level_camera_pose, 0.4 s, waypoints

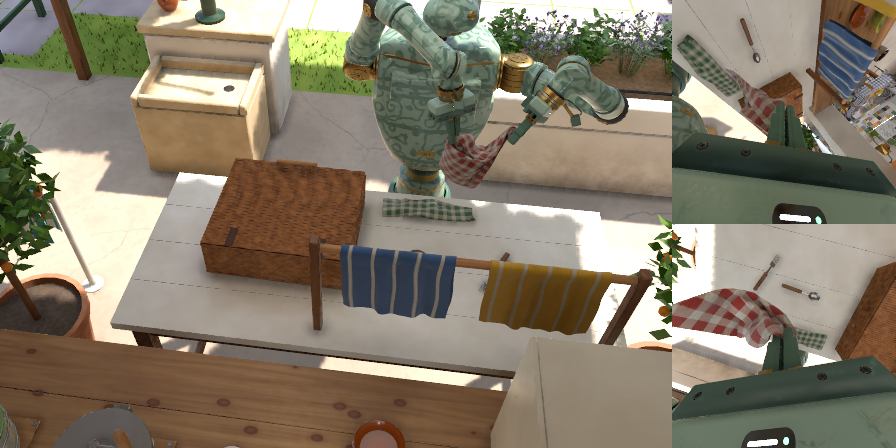R 313 1054 1297, 17 97 -17, -93 11 -34, 2. L 460 1030 1262, -59 77 -25, -46 -57 -69, 2. Base. Camera 1474, 0 73 68, 100 0 0
R578763574517597483407511466002 L615757566441577475454443431002 B500500500

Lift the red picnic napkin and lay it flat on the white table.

R578763574517597483407511466004 L617743566447581473443443441003
